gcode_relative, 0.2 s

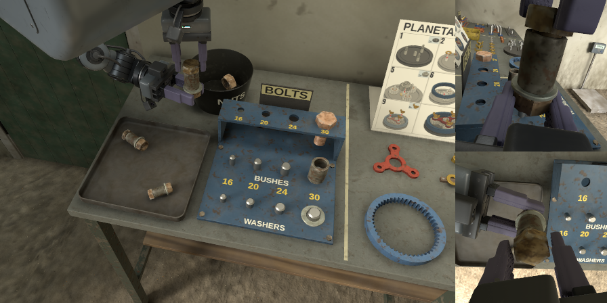R 254 96 277, 0 0 -100, 69 -72 0, 44. L 256 96 188, 26 -97 0, -97 -26 0, 35. Base. Camera -185 -409 804, 46 42 -78, 67 -74 1

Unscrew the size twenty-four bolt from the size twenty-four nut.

T1 G91 G1 X0.0 Y0.0 Z0.0 A0.0 B0.0 C0.0 S23.0
T2 G91 G1 X0.0 Y0.0 Z0.0 A0.0 B0.0 C0.0 S25.5
